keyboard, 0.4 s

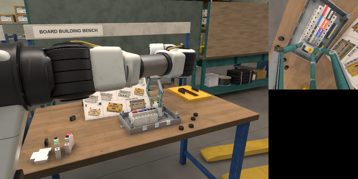R 112 392 981, 0 100 0, -36 0 93, 28, tips 0 -51 201, 5 1 200, -5 1 199. Base. Camera 497, -1 30 95, 100 3 0

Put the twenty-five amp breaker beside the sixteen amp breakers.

> a3 f16 k1 e1 z4
